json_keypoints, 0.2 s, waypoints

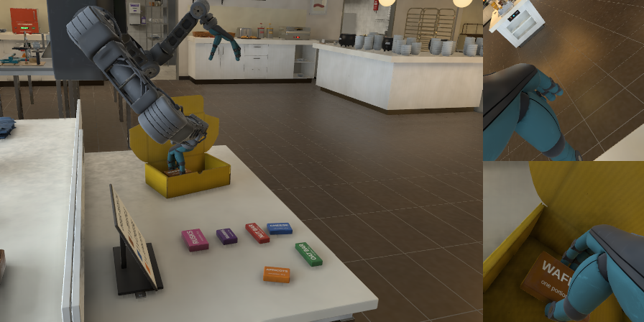R 284 -5 54, 0 -1 -100, -42 91 -1, 51, tips 16 12 125, 21 78 125, 4 78 125, -12 78 121. L 507 355 440, 0 0 -100, -100 0 0, 96, tips 15 12 123, 21 -106 124, 4 -106 125, -13 -107 122. Base. Camera 199 -1589 636, 19 93 -32, 98 -19 4
{"right": {"points": [283.9, -4.5, 174.5, 299.0, -37.5, 54.7, 269.3, 26.9, 54.2], "thumb": [15.7, 12.0, 124.6], "index": [21.3, 78.1, 125.4], "middle": [4.0, 78.1, 125.0], "ring": [-12.5, 77.9, 121.2]}, "left": {"points": [507.4, 354.5, 560.4, 449.3, 354.6, 440.4, 565.3, 354.6, 440.4], "thumb": [15.0, 12.0, 123.1], "index": [21.1, -105.7, 124.2], "middle": [4.0, -106.2, 125.3], "ring": [-12.6, -106.9, 121.5]}, "base": [0.0, 0.0, 0.000]}

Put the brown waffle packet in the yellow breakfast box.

{"right": {"points": [282.2, -7.2, 147.5, 297.7, -32.6, 27.9, 272.9, 18.5, 27.3], "thumb": [15.7, 22.6, 123.5], "index": [21.2, 72.0, 124.5], "middle": [4.1, 74.0, 124.3], "ring": [-12.4, 77.0, 121.8]}, "left": {"points": [507.6, 354.6, 561.1, 449.6, 354.6, 441.1, 565.6, 354.6, 441.1]}, "base": [-0.1, 0.0, 0.000]}
